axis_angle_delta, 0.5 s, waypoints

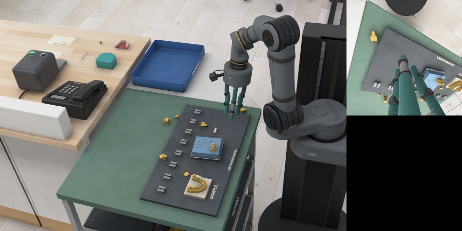R 23 -333 76, 14 -8 -99, 34 94 -3, 33. Base. Camera 1315 -8 1255, -69 -30 -66, -33 94 -9

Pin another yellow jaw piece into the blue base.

position: -8.9 1.7 -2.6; rotation: 0.12 -0.19 -0.97 40.0
base: 0.0 0.0 0.0
